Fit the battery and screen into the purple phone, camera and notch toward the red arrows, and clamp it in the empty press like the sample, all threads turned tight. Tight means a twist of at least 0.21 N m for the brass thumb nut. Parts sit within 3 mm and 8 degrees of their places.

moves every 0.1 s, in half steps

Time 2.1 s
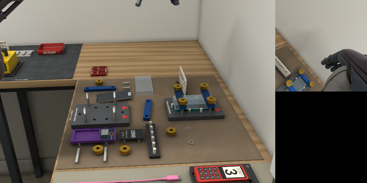C529 R510552468500600500597500523081t513490603i518589604m503590605r489590602l476588586e464506398

R497500501
Rm500499500
Ri498500500m500484499r500491501l500498501
Ri496500500m500463488r500464495l502480506
Ri496500500m501453468r502446473l505455497
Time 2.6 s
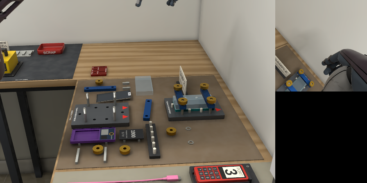C529 R510552468500600500597500523078t513490603i516589604m503571603r489576603l477582588e464506398

Ri497500500m502464463r502457456l506449473
Rm501484473l503468461
Rl502489471
Rm500499495l501499488
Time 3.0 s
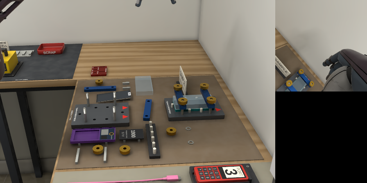C529 R510552468500600500597500523060t513489603i513589604m505537566r491533560l482533556e464506398

Rt500501500i500499500m500500496r500500496l501500495
R496496503t500512501i500489501l500501496
Rt500514501i500486501
R496494503t500514501i500485501
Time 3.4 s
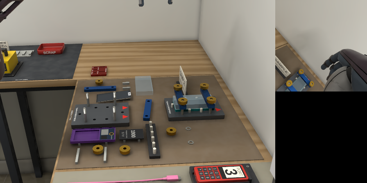C529 R510552468500600500597500523043t513501604i513577605m505537563r491533556l482533550e464506398

Rt500512500i500487500
R499498502t500513500i500487500
Rt500513500i500488500
Rt500510500i500488500
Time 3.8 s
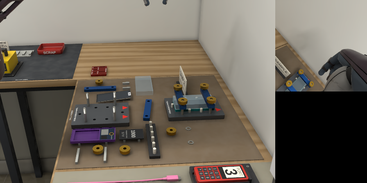C529 R510551468500600500597500523020t513516605i513561605m505536562r491533556l482533550e464506398

Rt500508500i500495500
Ri500495500
R495498502t500504500
R494498504t500501500r500500499
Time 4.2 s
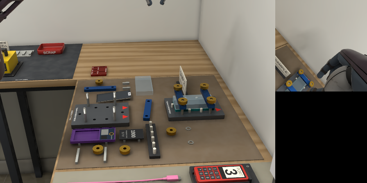C529 R510551468500600500597500523012t513522605i513556606m505536562r491533556l482533550e464506398

Rt501511497i501489497m500500499r500501498l500500499
Rt500502499i500497499m501500500r500500499l501500500
Rt500510497i501490497m500500499r500500499l500500499
Rt499497501i499505501m500500501r500500501l500500501
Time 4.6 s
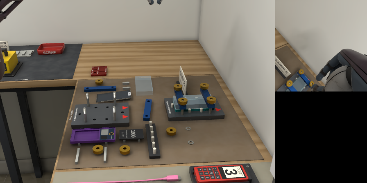C529 R510551468500600500597500523002t513528603i514549604m505536562r491534555l482533550e463506398

B499501502
B492507512
B481517530
B469527547
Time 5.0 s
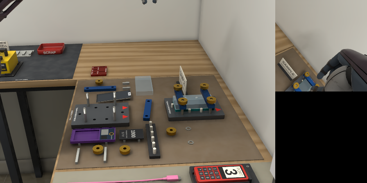C529 R503552478499600501596500528007t512525604i513553605m505537563r491534556l482533550e461506404

B463532556
B463532555
B470526546
B482516529
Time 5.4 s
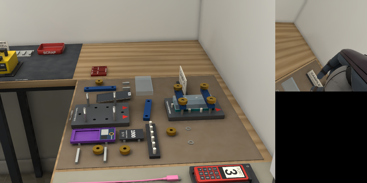C529 R477551505500600500591500542007t512525604i513554605m505537563r491534556l482533550e447506425

hold
hold
hold
hold
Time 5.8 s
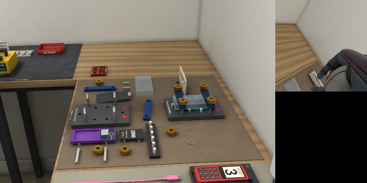C529 R478551505500600500591500542007t512525604i513554605m505537563r491534556l482533550e446506428

hold
hold
hold
hold
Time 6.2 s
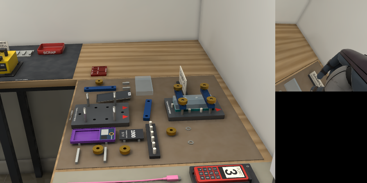C529 R477551506500600500591500542007t512525604i513554605m505537563r491534556l482533550e446506428

R505504485498504499500
R511510467496508498500
R521528446495514497500
R528548431495516497500
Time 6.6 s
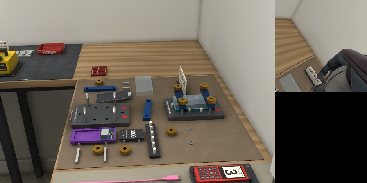C529 R480555498501600498593500537007t512525604i513554605m505537563r491534556l482533550e447506424

R533564420493520497500e515514449
R535574415492520498500e515518449
R533578414492522498500e515522454
R533580414492520498500e517528455
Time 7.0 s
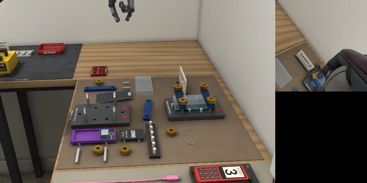C529 R487569482501600493597500524007t512525604i513554605m505537563r491534556l482533550e450510415

R534580417492520498500e517530459
R534582419492520498500
R534584419492520498500
R534584419492520498500
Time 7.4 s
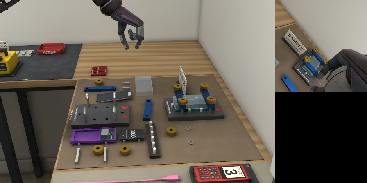C529 R493583468501599489599500513007t512525604i513554605m505537563r491534556l482533550e453516407

R534586419492520498500
R532586422492520498500
R530588426492520498500e519560469
R530588426492518498500
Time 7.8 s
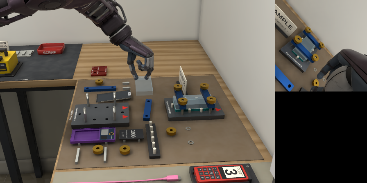C529 R499600452500599484600500499008t512525604i513554605m505537563r491534556l482533550e457526401

R528588431494516499500e516570470
R523584440494514499500e514566475
R518574457496512500500
R511558472
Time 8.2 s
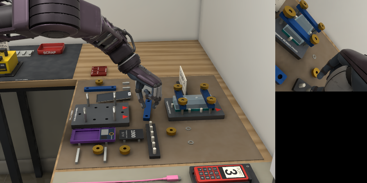C529 R505618439497598480599500489008t512525604i513554605m505537563r491534556l482533550e460539396

R504534486e504530495
Re501516494
hold
R496498503500500500500
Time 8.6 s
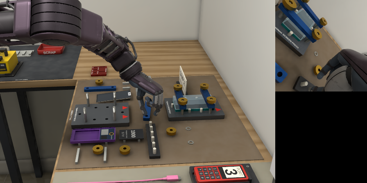C529 R505621438498598480599500488008t512525604i513554605m505537563r491534556l482533550e460542396

hold
R498504504
R499514502
R499522502498502499500
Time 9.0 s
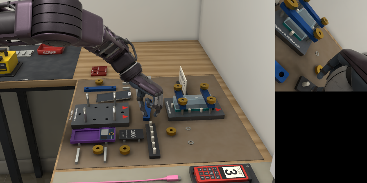C529 R505622438497598480599500488008t512525604i513554605m505537563r491534556l482533550e460543396

R497526501
R496526503
R497526501
R497520501e503520499
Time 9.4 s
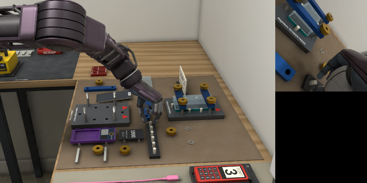C529 R505628438497598479599500487008t512525604i513554605m505537563r491534556l482533550e461546398

hold
hold
hold
Rt500504500i500497500
hold
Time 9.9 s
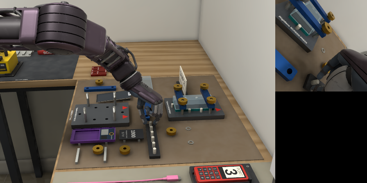C529 R505629438497598479599500487007t512525604i513553605m505537563r491534556l482533550e461548398

Rt500504500
Rt500504500i500497500
Rt500504500i500497500
Rt500504500i500497500
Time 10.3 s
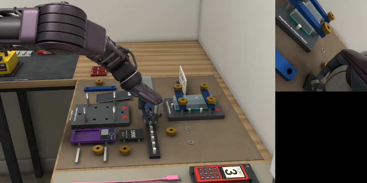C529 R505629438497598479599500487000t513531604i513550605m505536563r491534556l482533550e461548398

hold
Rt501503499i501497499m500500499r500500499l501500499
Rt501507497i501492497m500500497r500500498l501500498
Rt501509496i502490496r500500497
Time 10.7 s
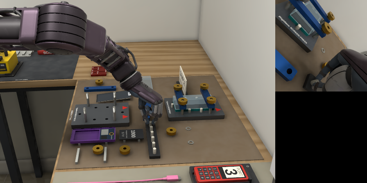C529 R505628438497598479599500487000t513532604i513549605m505537562r491534555l482533550e461548398

R497492501t501510497m500500497l500500498
R497480501m500500497r500500498l500500498
R489474508500506500500r500500498
R475474519500516500500m500500497r500500498l501500498
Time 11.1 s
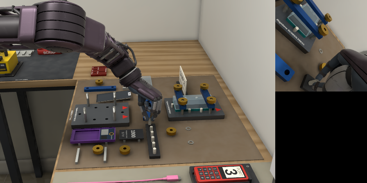C529 R504625439497598479599500485000t513532604i514548605m505537558r492534552l482533547e461546397

R461480532500526500500
R453486540500534500500m500500497r500500498l500500498e509482557
R449490543500536500500e507472570
R449492543498538499500e504466577
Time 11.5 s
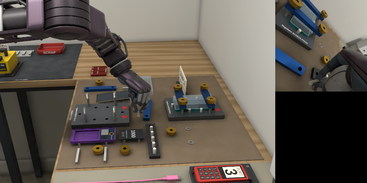C529 R496623446493598481593500464000t513532604i514548605m505537555r492533550l482533545e462543406

R447494542500538500500i501491497m500501498r500501498l500501498e500466581
R448496540500538500500e495468586
R454500536500532500500e493476572
R465508528499526502500e495492553
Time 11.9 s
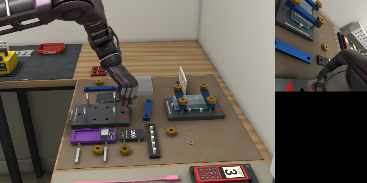C529 R487623454489598483583500444000t513532604i514548605m505538553r492534548l482534543e462537422

R477512516499516502500r500501499l500501499e498504532
hold
hold
R496498503
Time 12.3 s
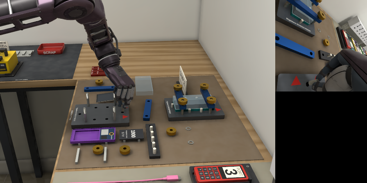C529 R485624455487598483579500439000t513532604i514548605m505538553r492535547l481535542e462538426

hold
hold
R496500503504500497500
R496502505506500496500e497492505
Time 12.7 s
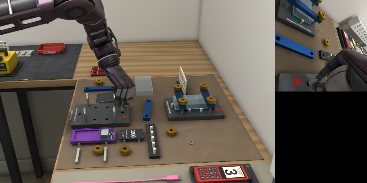C529 R485624456488598484580500439000t513532604i514548605m505538553r492535547l481535542e462538426

R496504505e497490507
R497504501503500499500e496488509
R497504496e498494504
R498504495
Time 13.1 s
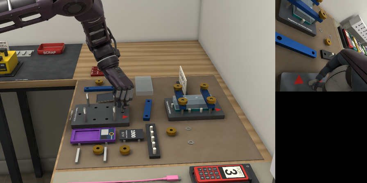C529 R484625455488598486580501439000t513532604i514548605m505538553r492535547l481535542e461536427

R498502499
R497502501
R498502504
hold
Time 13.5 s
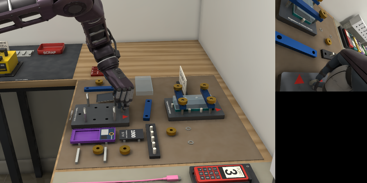C529 R484626455488598486580501439000t513532604i514548605m505538553r492535547l481535542e461536427

hold
hold
R497504501
R497508501t501507498i501493498r500501500
Rt500502499i500498499
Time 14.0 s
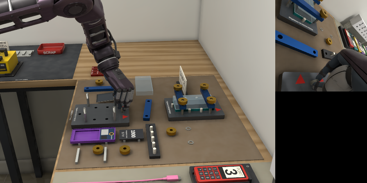C529 R484627456488598486580501439000t513532604i513548605m505538553r492535547l481535542e461537428

Rt500499500i500501500r500499500
Rt500497500i500503500r500499500
Rt500496500i500504500
hold
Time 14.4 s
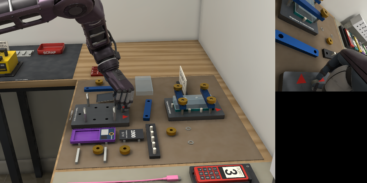C529 R484627456488598486580501439002t513530604i513551605m505538553r492535547l481535542e461537428

Rt500496500i500501500m500500502r500500502l500499501
Ri499500500m500499505r500499503l501498504
R498496499t500497500i499501500m500499504r500499506l500499503
R499484497m500498504l500500504
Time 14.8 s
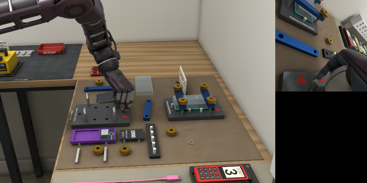C529 R484627456488598486580501439006t513526604i513553605m505537556r492534549l482534545e461537428

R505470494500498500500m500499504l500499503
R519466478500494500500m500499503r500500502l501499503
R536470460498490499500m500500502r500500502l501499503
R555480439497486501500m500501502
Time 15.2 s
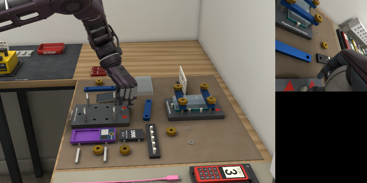C529 R487623453489598486581501441007t513525604i513554605m505535560r492534554l482533549e461534422

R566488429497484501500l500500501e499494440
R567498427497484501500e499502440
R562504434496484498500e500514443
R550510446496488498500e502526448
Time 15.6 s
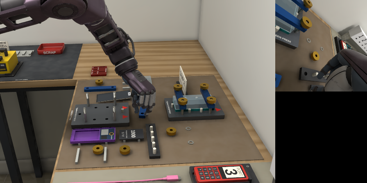C529 R501621438490598483587501451008t513525604i513554605m505536562r492534555l482533550e461534410

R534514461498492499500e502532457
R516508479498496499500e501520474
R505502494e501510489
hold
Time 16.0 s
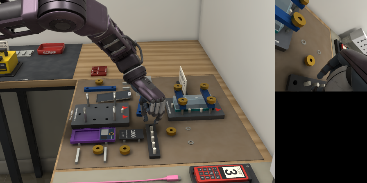C529 R506623432490598481589500455008t513525604i513554605m505536562r492534555l482533550e461538405

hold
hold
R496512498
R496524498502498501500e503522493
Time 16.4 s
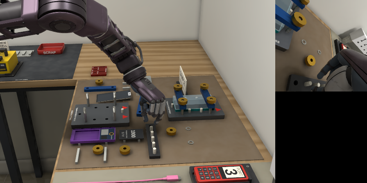C529 R506624432491598481589500455008t513525604i513554605m505536562r492534555l482533550e461538405

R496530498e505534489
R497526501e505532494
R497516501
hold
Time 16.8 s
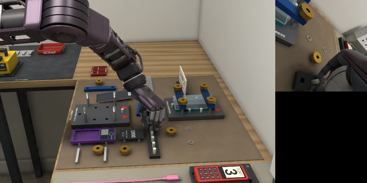C529 R505629432490598482589501455008t513525604i513554605m505536562r492534555l482533550e462544404

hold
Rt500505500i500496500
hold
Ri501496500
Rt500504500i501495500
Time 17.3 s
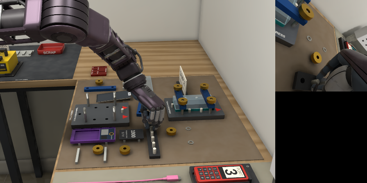C529 R505629432490598482589501455002t513529604i513551605m505536562r492534555l482533550e462544404

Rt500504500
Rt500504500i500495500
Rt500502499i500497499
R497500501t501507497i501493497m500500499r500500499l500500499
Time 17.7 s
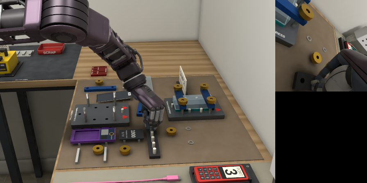C529 R505629432490598482589500455000t512531605i513548606m505536562r492534555l482533550e462544404

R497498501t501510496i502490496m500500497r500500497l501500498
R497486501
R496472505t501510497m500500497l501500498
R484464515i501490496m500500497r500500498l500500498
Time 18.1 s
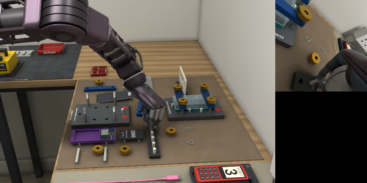C529 R505628432490598482589500455000t513532604i514547605m505536559r492534553l483533548e462542403

R468464527r500500498l500500498
R448468546m500500497r500500498l500500498
R432472561t501507498i501494498r500500498l500500498e500474538
R421480574t501504499i501496499l500501499e499464564
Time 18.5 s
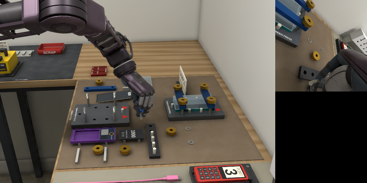C529 R499621438490598482589500455000t513531604i513547605m506537556r492534550l483533546e462538406

R419486575t501505499i501495499r499501499e494456583
R416494576t501504499i501496499l500501500e490460597
R418500572t500505498i500494498m500500501e485466599
R428508566t501506498i501494498r500501500e485482588
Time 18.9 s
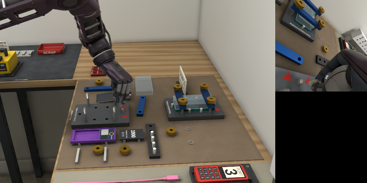C529 R482619454491598482589500455000t513531604i514548606m506537555r491534549l482534545e460530423

R439516555m500501500e485494579
R458522538e486498562
R474526523e491508547
R487518509
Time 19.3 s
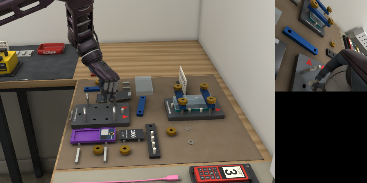C529 R473623463491598482589500455000t513531604i514548606m506537555r492535549l482534545e457530436

R494508504
hold
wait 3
R500498500
hold
